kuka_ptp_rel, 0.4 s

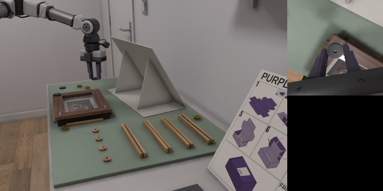R joints -44 104 105 107 81 72 98, 723 -59 117, 0 0 -100, 39 -92 0, 32. Torso joints 685. Base. Camera 61 -1201 456, 60 73 -32, 76 -65 -4

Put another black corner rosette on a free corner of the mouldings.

PTP_REL {A1 0.42, A2 -1.21, A3 1.64, A4 0.76, A5 1.87, A6 -1.38, A7 -1.11}
GRIP(0.1)
